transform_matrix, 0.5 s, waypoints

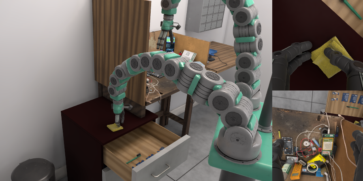R 538 -329 1086, 0 0 -100, 22 98 0, 126, tips 0 -75 146, 12 74 147, -12 74 147. L 706 -50 642, -4 -7 -100, -20 98 -6, 23, tips 0 21 145, 12 -19 146, -12 -20 146. Camera 116 1184 1537, 33 -83 -44, -92 -39 4
right matrix: -0.975 0.222 0.000 0.538 0.222 0.975 0.000 -0.329 0.000 0.000 -1.000 1.086; gripper: 0.126; thumb: 0.000 -0.075 0.146; index: 0.012 0.074 0.147; middle: -0.012 0.074 0.147
left matrix: -0.979 -0.197 -0.041 0.706 -0.194 0.979 -0.069 -0.050 0.054 -0.059 -0.997 0.642; gripper: 0.023; thumb: 0.000 0.021 0.145; index: 0.012 -0.019 0.146; middle: -0.012 -0.020 0.146

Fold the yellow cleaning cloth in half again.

left matrix: -0.973 -0.201 -0.113 0.706 -0.197 0.979 -0.043 -0.046 0.119 -0.020 -0.993 0.639; gripper: 0.017; thumb: 0.000 0.017 0.145; index: 0.012 -0.015 0.147; middle: -0.012 -0.016 0.146
